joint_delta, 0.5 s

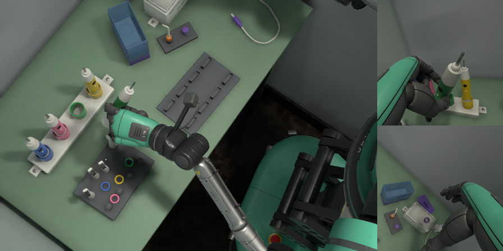R joints 66 27 -21 96 34 -109 22, 575 -224 354, 0 0 -100, 100 0 0, 96, tips 15 -12 123, 21 106 124, 4 106 125, -13 107 122, -28 104 102. L joints 22 13 -23 107 -10 -53 59, 616 97 177, 57 -33 -75, -81 -36 -46, 12, tips 16 -28 124, 16 -66 125, 6 -45 63, -10 -42 56, -22 -42 51. Torso joints 285. Base. Camera 344 348 1309, 9 -24 -97, -91 -42 2

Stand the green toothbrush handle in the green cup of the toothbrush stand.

R500500501501500499500500 L559496478442445412747488t501488497i502512496m500501500r500500501l500500500 B500500500
